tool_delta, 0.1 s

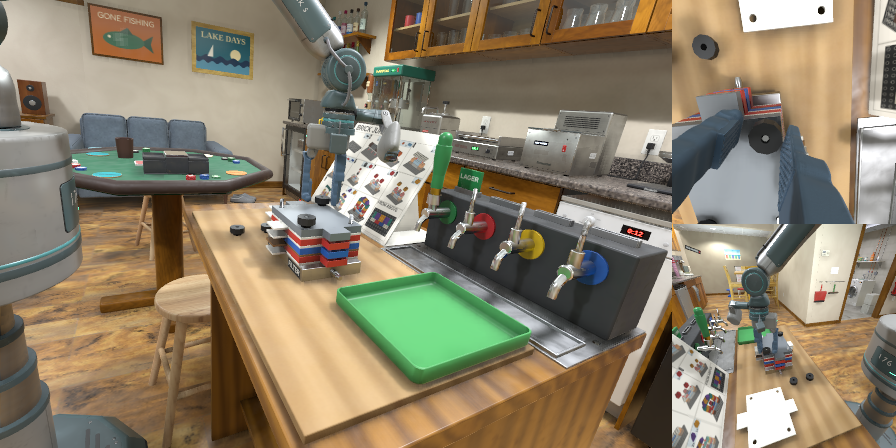R 8 177 727, 1 100 0, 99 -1 10, 41. Camera 295, 3 30 95, 99 -10 0

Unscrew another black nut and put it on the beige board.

R498499501500500518500
